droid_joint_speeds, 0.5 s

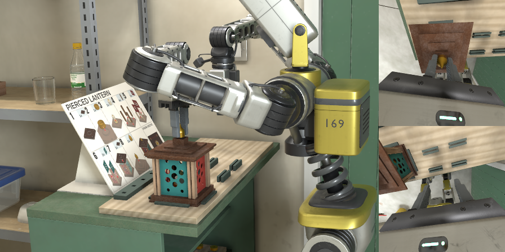R joints 127 39 -99 126 -58 86 81, 295 -110 1074, 0 0 -100, 5 -100 0, 59. L joints 117 35 -96 118 114 -88 67, 342 97 1051, 0 0 -100, -24 -97 0, 23. Torso joints 393. Base. Camera -365 1546 1440, 41 -88 -23, -91 -42 -4

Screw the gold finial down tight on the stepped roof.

[0.00, 0.00, 0.00, 0.00, 0.00, 0.00, 0.00, 0.46, -0.23, 0.01, 0.25, 0.00, -0.11, -0.18, -1.99, 1.00, 0.001, 0.000, 0.000, 0.000]
